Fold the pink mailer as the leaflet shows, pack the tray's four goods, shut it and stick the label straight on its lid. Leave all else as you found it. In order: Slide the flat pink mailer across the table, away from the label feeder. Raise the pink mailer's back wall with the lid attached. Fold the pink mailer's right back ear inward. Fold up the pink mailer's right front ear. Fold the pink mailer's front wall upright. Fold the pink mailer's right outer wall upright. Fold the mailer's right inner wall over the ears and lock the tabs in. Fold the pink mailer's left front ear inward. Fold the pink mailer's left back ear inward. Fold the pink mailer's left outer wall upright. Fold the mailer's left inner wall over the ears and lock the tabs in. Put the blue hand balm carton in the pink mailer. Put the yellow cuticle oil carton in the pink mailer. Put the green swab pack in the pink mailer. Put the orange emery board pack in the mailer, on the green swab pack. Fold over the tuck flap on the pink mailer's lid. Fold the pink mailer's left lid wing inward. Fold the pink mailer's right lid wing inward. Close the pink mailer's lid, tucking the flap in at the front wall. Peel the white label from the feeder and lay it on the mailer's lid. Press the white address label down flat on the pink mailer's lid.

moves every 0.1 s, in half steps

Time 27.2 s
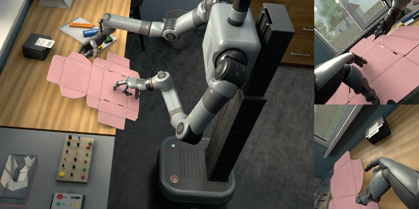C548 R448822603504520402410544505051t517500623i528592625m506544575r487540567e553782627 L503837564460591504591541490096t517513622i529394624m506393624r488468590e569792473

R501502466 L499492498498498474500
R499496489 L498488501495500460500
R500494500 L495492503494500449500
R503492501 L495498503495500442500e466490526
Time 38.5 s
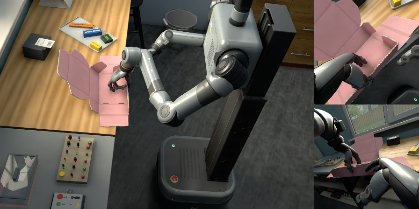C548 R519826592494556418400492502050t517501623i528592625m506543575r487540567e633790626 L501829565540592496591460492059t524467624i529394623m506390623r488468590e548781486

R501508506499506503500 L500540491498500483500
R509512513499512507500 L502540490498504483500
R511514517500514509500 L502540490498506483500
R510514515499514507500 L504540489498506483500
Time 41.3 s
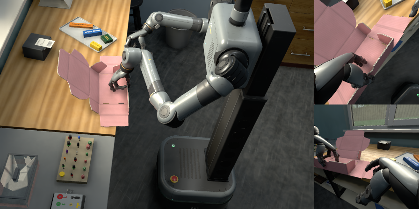C548 R504825625501580440401494490050t517501623i528592625m506543575r487540567e615785649 L501829564539592491590460482054t528462623i529394623m506390623r488468590e548781484

R372508477534492483500
R373506475532494484500
R371498475532494484500
R389508480529494487500
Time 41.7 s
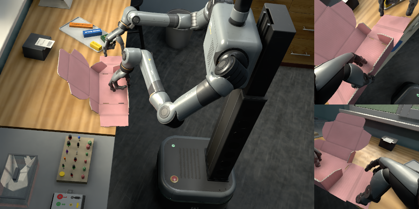C548 R478825621516591461402510484050t517501623i528592625m506543575r487540567e582782652 L501829564539592491590460482054t528462623i529394623m506390623r488468590e548781484

R419528481524494490500
R456552484
R486568489
R509554495
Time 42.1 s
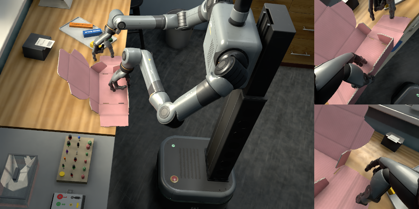C548 R468833619521594472403517483050t517501623i528592625m506543575r487540567e569781647 L501829564539592491590460482054t528462623i529394623m506390623r488468590e548781484

R523520502
R530514505 L504540489
R525514505 L506540490
R522514504i500496501 L507540492
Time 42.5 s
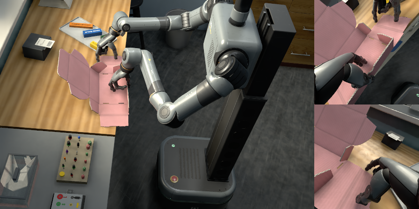C548 R473834620519594472403515483052t517501623i528595624m506543575r487540567e575782649 L502829564539592491590460482053t528462623i529394623m506390623r488468590e548781484

R525514505i500495501 L509540491
R527514504i499493501 L512540492
R527514504i499491501 L512540492
R520514504i499489501
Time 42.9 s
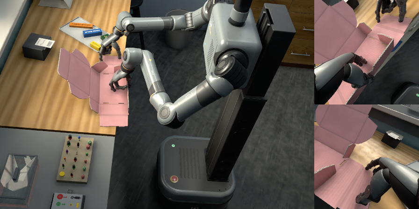C548 R477834621518594472402514483054t517501623i528598624m506543575r487540567e580783650 L502829564539592491590460482053t527461623i529394623m506389623r488468590e548781484

R511512499i499487501
R507480496496500496500i499486501
R509438495493502499500i499486501 L504540491
R541452493479506511500i500495501e570512505
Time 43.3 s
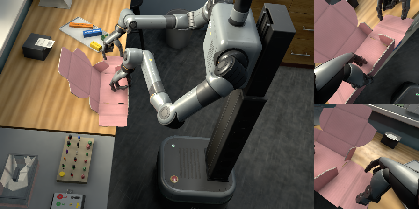C548 R480828621518593469402514484047t517501623i527585625m506543575r487540567e583782652 L503829564539592491590460482054t526462623i529394623m506389623r488468590e549781483

R586504488461514524500i501505500
R608526488452518529500i501507500
R604514488454518530500
R595516484455518527500
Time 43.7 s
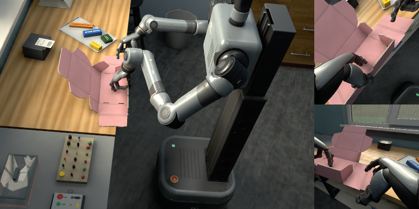C548 R500827618495581442401490495050t517500623i528591625m506543575r487540567e615787646 L503829564539592491590460482053t526461623i529394623m506389623r488468590e549781483

R594530482454520525500
R589546482454522525500e604500409
R584554480456524524500e578508389
R557542485468518516500e544508413
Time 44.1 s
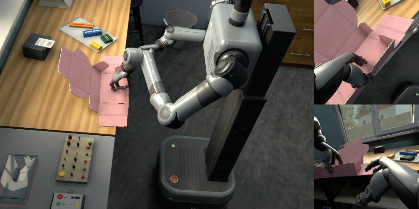C548 R520834613469555422405473518051t517500623i528591625m506543575r487540567e637787628 L503829564539592491590460482053t526461623i529394623m506389623r488468590e549781483

R520520495e515502463
Re500500496
R494504501499500498500
hold
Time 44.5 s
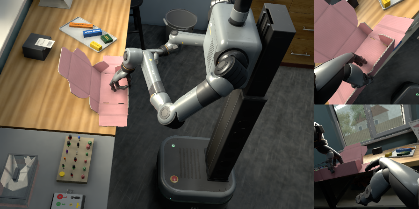C548 R523836612465549420407471523051t517500623i528591625m506543575r487540567e639787623 L503829564539592491590460482053t526461623i529394623m506389623r488468590e549781483

R495506498
R490546507495498503500
R484602517485498510500
R451594505486500512500e407546498
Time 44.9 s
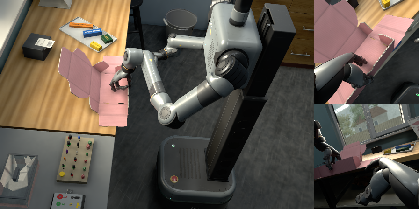C548 R522846613464544418408469524051t517500623i528591625m506543575r487540567e632792620 L503829563539592491590460481053t526461623i529394623m506389623r488468590e549781483

R405542481e412532513
R412482482502500499500
R460430500
R474412511500488482500
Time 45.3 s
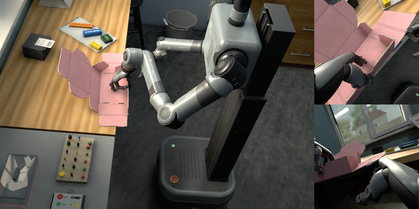C548 R508844611463541417409467525050t517500623i528591625m506543575r487540567e622795624 L503829564539592491590460482054t526462623i529394623m506389623r488468590e549781483

R444418508495466462500
R412442504496462457500 Lm500506502
R394466504503470465500i500502499 Lm500511503
R394478499504476473500i500503499 Lm500511504
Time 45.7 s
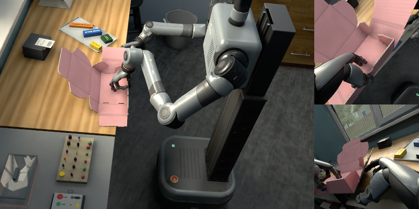C548 R494830612495545411400493502050t517500623i527590625m506543575r487540567e605789646 L503829564539592491590460482053t526461623i529394623m506389622r488468590e549781483

R400476497504476473500 Lm500509504
R407482493505494466500 Lm500507504
R414494490509518455500
R422504479509524451500i500502500
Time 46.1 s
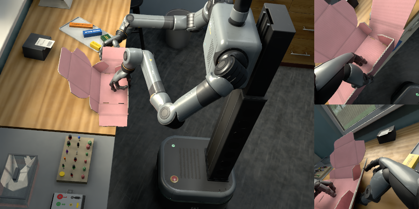C548 R475826611511547412402519498051t516500623i528592624m506543575r487540567e581783650 L503829564539592491590460482053t526461623i529394623m506388622r488468590e549781483

R423510472507516452500i500500501
R433518460504494460500
R449524447500470469500
R473518442495454482500t502502501i500499500
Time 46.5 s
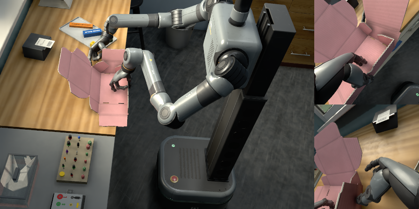C548 R463829603529543415412548494053t516498623i528592625m506543575r487540567e557777643 L503829564539592491590460482053t526461623i529394623m506388622r488468590e549781483

R492506444494446496500
R509496464495462507500
R522488491499488512500t500504501
R534484510502506513500t501502500
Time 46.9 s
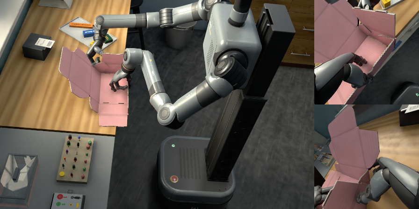C548 R466827595550542424416545470049t516502624i528592625m506543575r487540567e548772637 L503829563539592491590460481053t526461623i529394623m506389622r488468590e549781483

R541484506503510501500t501501500i500498500m500500499
R543490501502512486500t500505500i499492500m500500498r500500498e559512546
R530494494503524479500t501510501i499485501m500500497r500500497e556508541
R521498487507538479500t501508501i499488501m500500497r500500497
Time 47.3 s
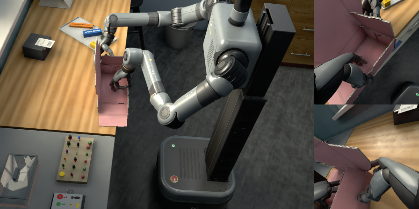C548 R474823596543542420416550480043t514507624i527590625m506543573r487540565e562776647 L503829564539592491590460482053t526461623i529394623m506389622r488468590e549781483

R513502482511544490500t503504500i499491500m500500497r500500497
R511506477514542502500t504500500i500494500m500500497r500500497
R512514474516538514500t504499500i500496500m500500497r500500497
R512518476514536524500t502499500i500496500m500500497r500501498
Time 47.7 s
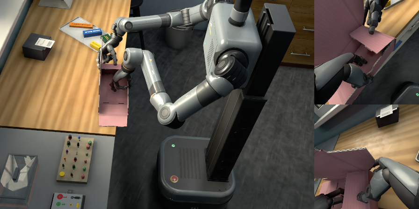C548 R476822593518550415414550511045t517506624i527590625m506543570r487540561e576779653 L503829564539592491590460482053t526461623i529394623m506389622r488468590e549781483

R509524482510526533500i500497500
R500528487507514537500t499500500i500497500m500500501r500501501
R495526491506506526500t498500500r500500502
R496520496504504512500i500498501m500500503r500500503
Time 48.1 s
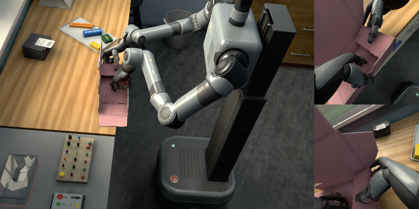C548 R476825591495556418407528525048t519503624i528590625m506543569r487541561e587784651 L503829564539592491590460482053t526461623i529394623m506388622r488468590e549781483

Rt498501500
Rt498500500i500498500m500500502r500499502
Rt498502500i500497500m500500502 L504534494
Rt498503500i500496500m500500501 L507488505492478475500
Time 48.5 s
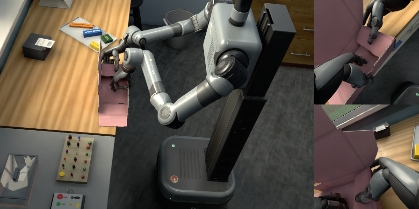C548 R476825590493556418407527526048t519502624i528591625m506543571r487540564e588785650 L503829564539592491590460482053t526461623i529394623m506388622r488468590e549781483

Rr500500499 L510432520489456470500e469482554
Rt498502500i500498500m500501500 L477416539510470488500m500502500e467474532
L444448544537502515500
Rt498501500r500500501 L441490530546516524500m500498499
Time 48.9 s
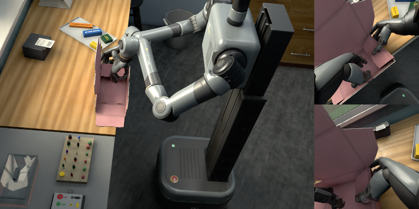C548 R476826590494556418407527525049t519502624i528590625m506544571r487540563e588785650 L499817571544589506590456492034t526445617i529394623m506394625r488468589e544778488

Rm500500501 L465508511530512514500
R498506501i500499500 L487508500512504505500
Rm500500502r500500501
hold
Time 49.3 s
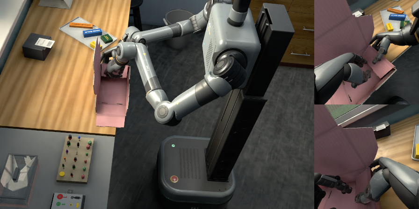C548 R476826590494556418407527526050t519501624i528591625m506544572r487540564e588785650 L494817573539591516591464481034t526444617i529394623m506393625r488468589e546780485

R500500500500500500500 L500500500500500500500
hold
hold
hold
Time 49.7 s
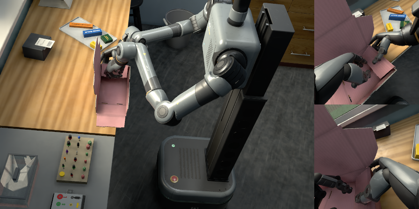C548 R476826590494556418407527526050t519501624i528591625m506544572r487540565e588785650 L494817573539591516591464481034t526444617i529394623m506393625r488468589e546780485

hold
Lt499507503
Lt497524507
Rm500500501
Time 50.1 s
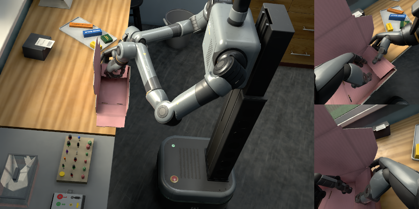C548 R476826590494556418407527526050t519501624i528591625m506544572r487540565e588785650 L494817573539591516591464481048t524458622i529394623m506393625r488468589e546780485

Lt497519504
hold
Rr500500501
hold
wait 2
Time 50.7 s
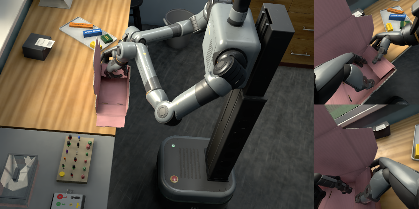C548 R476826590494556418407527526050t519501624i528591625m506544573r487540566e588785650 L494817573539591516591464481061t522472624i529394623m506393625r488468589e546780485

Rt498502500 L478530500516520519500
R500500500499500498500t498500500i500501500m500500502 L461558502530536532500
R499496498494504492500t498499500i500502500r500500501 L474558506520524521500
R496492497484508486500 L496542515504504504500i500502501
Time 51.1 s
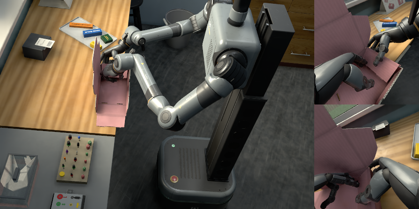C548 R476826590494555417408530526051t517500624i528593625m506544573r487540566e588785650 L489826574529593522591481463061t522472624i529395624m506393625r488468589e550782481

R496488500474504484500i500501500m500500502 L505532522i499505502
R496486504469498487500 L502528521i499507502
R499494503461498493500 L499520521
R502502499457500499500 L499512521i500499500
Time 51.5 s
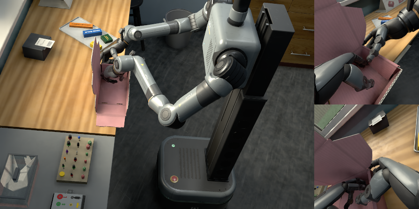C548 R475823590497534406412544518053t517499624i528593625m506544575r487540567e586784651 L489831578529593522591480464058t522472624i528402626m506394625r488468589e550783485

R503502496473502500500 L501508524i500497500
R503502492493500499500 L502508530i501494499m500497500
R500502487m500500502 L501510533i501488496m500495500
R500502482 L504510534i502485495m500494500
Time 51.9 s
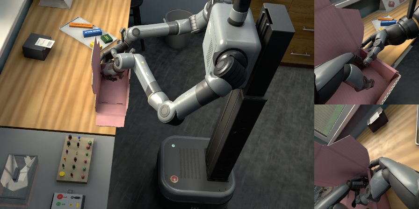C548 R475823591496523403412546514053t517499624i528593625m506544573r487540567e587785649 L488832583527594522592481465056t522472624i528403626m506395624r488468589e549783489

R503504479 L504510534
R503504476 L505508533
R503504474498498501500 L505508529i502485495m500497501
R503506474499498503500 L506508526m500497501
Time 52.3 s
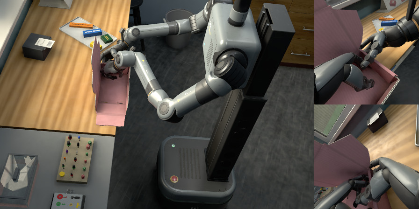C548 R475823591496524403412545515053t517499624i528593625m506544571r487540567e587786649 L488832585526594521593482467055t522472624i528406627m506394624r488468589e549783492

R503512474497498508500m500500506 L509508522i502484495m500497501
R501516475495496512500 L509510518i502484495m500497501
R503520479498498514500m500500507 L507510514
R501522484503500514500m500500508 L507510510i502485495m500499502
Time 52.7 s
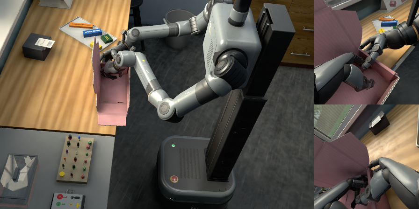C548 R475824591494523403408537515053t517499624i528593625m506544570r487540567e588787647 L488832585526594521593482467057t522472624i528404627m506392624r488468589e549783492

R501524488500498513500 L508510507m500500502
R501524488496498515500m500500509 L507510505i502485495m500503502
R502528486496498513500t496501500m500501510 Li502485494m500506501
R502534486496498511500t493503500m500501510 L504512507i502485494m500508500
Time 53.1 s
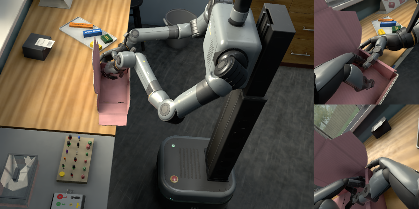C548 R474826592491522403405527515056t526496623i528593625m506543574r487540567e588789645 L489831584526594522592482466061t522472624i529397624m506391625r488468589e549783491

R504538485498496510500t491504500 Li501487495
R505540484500496509500t487506501 L501510511i501492497m500505499
R505540484t482506501 Li500496499m500501500
Rt478507501 Li500500501m500497500
